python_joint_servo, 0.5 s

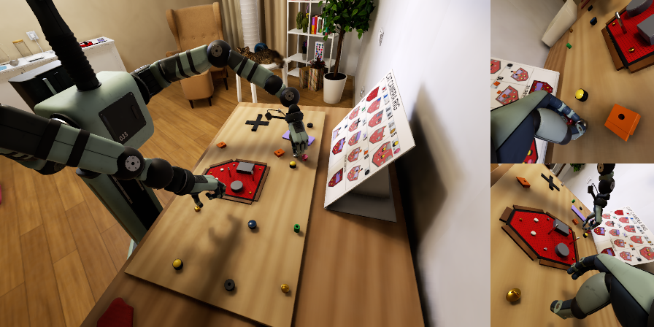R joints 142 27 20 124 2 0 -59, 449 -113 80, 0 0 -100, 62 79 0, 48, tips 13 9 104, 20 70 105, 6 70 105, -8 34 55. L joints 109 23 25 60 -5 -38 -70, 646 201 32, 0 0 -100, -56 83 0, 1, tips 12 -30 104, 13 -50 105, 5 -36 62, -8 -34 55. Torso joints 653. Base. Camera 743 -467 590, -31 68 -66, 94 32 -11
right.servo_j([2.471, 0.467, 0.342, 2.169, 0.029, 0.002, -1.031])
right.gripper.move(0.048)
right.move_thumb(0.013, 0.009, 0.104)
right.move_index(0.020, 0.070, 0.105)
right.move_middle(0.006, 0.070, 0.105)
right.move_ring(-0.008, 0.034, 0.055)
left.servo_j([1.894, 0.409, 0.440, 1.040, -0.092, -0.668, -1.217])
left.gripper.move(0.001)
left.move_thumb(0.012, -0.030, 0.104)
left.move_index(0.013, -0.050, 0.105)
left.move_middle(0.005, -0.036, 0.062)
left.move_ring(-0.008, -0.034, 0.055)
torso.move(0.653)
base.move(0.000, 0.000, 0.000)

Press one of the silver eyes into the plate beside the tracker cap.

right.servo_j([2.503, 0.547, 0.259, 2.166, -0.007, -0.107, -1.202])
right.move_index(0.019, 0.070, 0.105)
right.move_middle(0.006, 0.069, 0.105)
left.servo_j([1.892, 0.408, 0.441, 1.036, -0.092, -0.670, -1.217])
left.gripper.move(0.000)
left.move_thumb(0.013, -0.040, 0.102)
left.move_index(0.014, -0.041, 0.103)
left.move_middle(0.005, -0.036, 0.059)
left.move_ring(-0.008, -0.034, 0.052)
